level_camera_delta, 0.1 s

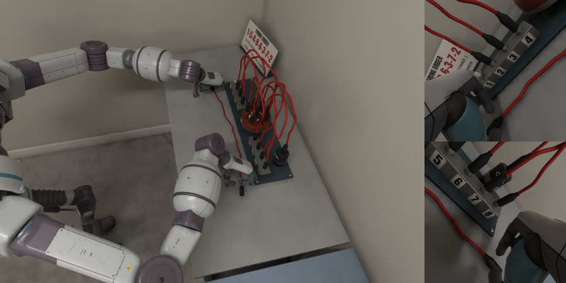R 110 1005 413, 2 92 -40, 100 0 5, 15, tips 24 33 133, 26 82 135, 9 55 93. L -8 1004 952, -12 92 38, -95 1 -32, 16, tips 24 -32 133, 25 -83 135, 9 -54 93. Base. Camera 1835, 0 85 53, 100 0 0

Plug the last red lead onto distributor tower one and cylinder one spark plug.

R507502504499505500498t500500500i500497500m500500500 L506504505500496501497t500499500i500503500m500500500 B500500500
